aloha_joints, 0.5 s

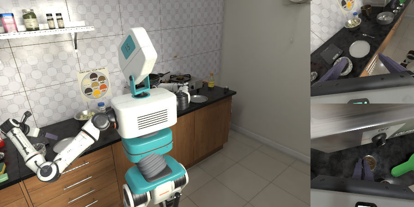R joints 83 41 -93 59 -105 64 38, 678 -381 53, 37 -12 -92, -26 -97 2, 7. L joints -35 56 75 102 105 -97 128, 333 528 231, 60 -42 -68, -63 -78 -8, 128. Torso joints 373. Base. Camera -905 376 849, 83 -39 -40, -45 -89 -6
[-0.612, 0.980, 1.311, 1.772, 1.836, -1.686, 2.240, 1.00, 1.457, 0.710, -1.623, 1.036, -1.839, 1.109, 0.663, 0.05, 0.373, 0.000, 0.000, 0.000]

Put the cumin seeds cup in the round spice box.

[-0.612, 0.981, 1.309, 1.770, 1.836, -1.685, 2.239, 1.00, 1.590, 0.762, -1.610, 1.287, -1.862, 1.320, 0.823, 0.00, 0.373, 0.000, 0.000, 0.000]
